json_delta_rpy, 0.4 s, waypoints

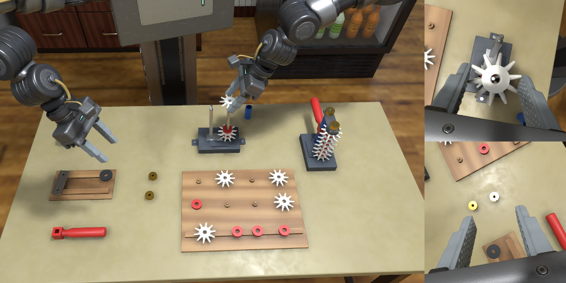R 485 -262 999, 25 43 -87, 87 -50 0, 47. L 379 88 955, -13 -48 -87, -97 25 0, 56. Base. Camera 1020 -176 1672, -57 19 -80, 29 96 2

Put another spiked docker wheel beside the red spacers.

{"right": {"position": {"x": 0.5, "y": -0.1, "z": -0.2}, "grip": 0.44}, "left": {"position": {"x": 1.0, "y": 0.0, "z": -43.8}, "grip": 0.42}, "base": {"forward": 0.1, "left": 0.0, "turn_left": 0.0}}
